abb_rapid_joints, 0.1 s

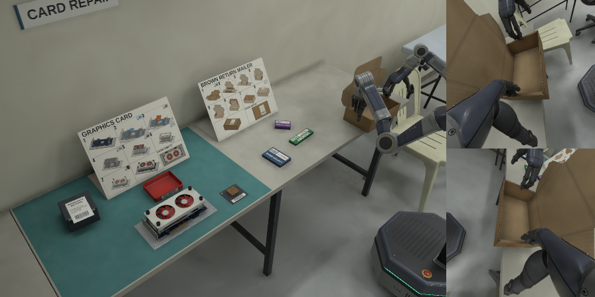R joints 34 50 -46 86 56 -100 -32, 495 -173 903, -14 -16 -98, 49 85 -21, 96, tips 15 -12 123, 21 106 124, 4 104 124, -12 107 121, -28 105 102. L joints 25 47 -37 84 50 -102 -37, 507 149 900, -11 16 -98, -45 87 19, 96, tips 15 13 123, 21 -106 124, 4 -100 123, -12 -107 122, -28 -104 102. Torso joints 549. Base. Camera -289 1687 1988, 60 -50 -63, -64 -77 0
T_ROB_R: MoveAbsJ [34.4,50.0,-46.2,86.2,56.5,-100.1,-32.1], vmax, fine, tool0;
T_ROB_R: g_MoveTo 96.0;
T_ROB_R: Set_thumb [15.2,-12.3,122.5];
T_ROB_R: Set_index [20.7,105.5,124.2];
T_ROB_R: Set_middle [4.4,103.8,124.3];
T_ROB_R: Set_ring [-12.5,107.0,121.0];
T_ROB_R: Set_little [-28.0,104.6,102.1];
T_ROB_L: MoveAbsJ [25.4,47.2,-36.8,83.6,50.0,-101.6,-36.8], vmax, fine, tool0;
T_ROB_L: g_MoveTo 96.0;
T_ROB_L: Set_thumb [15.1,12.6,122.7];
T_ROB_L: Set_index [21.0,-105.8,123.9];
T_ROB_L: Set_middle [4.3,-99.9,122.7];
T_ROB_L: Set_ring [-12.4,-107.2,121.6];
T_ROB_L: Set_little [-28.1,-104.4,102.2];
Set_torso [548.9];
Set_base [0.0,0.0,0.0];

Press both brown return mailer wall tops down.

T_ROB_R: MoveAbsJ [32.9,51.0,-47.6,82.7,55.5,-101.2,-31.8], vmax, fine, tool0;
T_ROB_R: Set_thumb [14.6,-11.6,123.0];
T_ROB_R: Set_index [20.7,105.2,124.2];
T_ROB_R: Set_middle [3.3,110.3,127.4];
T_ROB_R: Set_ring [-12.5,107.1,121.0];
T_ROB_R: Set_little [-28.2,104.3,102.2];
T_ROB_L: MoveAbsJ [24.0,48.1,-38.5,79.1,48.6,-102.9,-36.4], vmax, fine, tool0;
T_ROB_L: Set_thumb [15.1,12.7,122.7];
T_ROB_L: Set_index [21.1,-105.8,123.9];
T_ROB_L: Set_middle [3.5,-110.9,126.5];
T_ROB_L: Set_ring [-12.5,-107.8,121.5];
T_ROB_L: Set_little [-28.2,-104.4,102.2];
Set_torso [546.2];
Set_base [-0.1,0.0,0.0];
